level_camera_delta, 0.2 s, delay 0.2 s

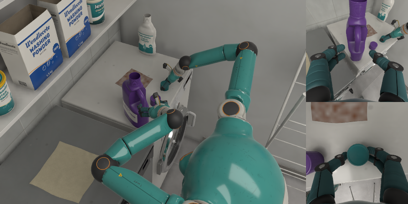R 85 1172 1223, -40 89 24, 51 0 86, 42, tips 0 -28 145, 12 31 146, -12 31 147. L -1 973 889, -38 52 76, 89 0 45, 58, tips 0 39 145, 12 -37 147, -12 -37 147. Camera 2047, 1 73 68, 100 -2 0

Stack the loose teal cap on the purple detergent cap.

R497464494500498500485t500513496i500489498m500488498 L500500500500500500501t500500500i500500500m500500500
